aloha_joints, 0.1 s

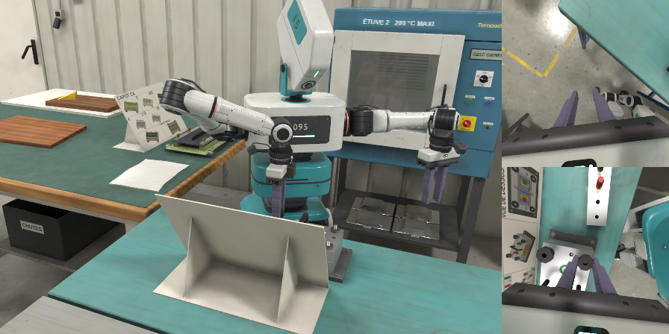R joints 124 30 -112 127 -68 70 23, 317 -98 1009, 0 0 -100, -90 45 0, 34. L joints 104 92 -88 126 -81 103 -128, 309 399 1028, 0 0 -100, 28 -96 0, 36. Torso joints 387. Base. Camera 1473 -348 1622, -92 13 -37, 14 99 1
[1.816, 1.602, -1.535, 2.203, -1.413, 1.800, -2.238, 0.28, 2.168, 0.532, -1.963, 2.215, -1.180, 1.228, 0.404, 0.27, 0.387, 0.000, 0.000, 0.000]

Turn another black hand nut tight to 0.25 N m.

[1.816, 1.599, -1.534, 2.201, -1.413, 1.801, -2.237, 0.28, 2.214, 0.514, -2.014, 2.213, -1.154, 1.183, 0.724, 0.17, 0.387, 0.000, 0.000, 0.000]
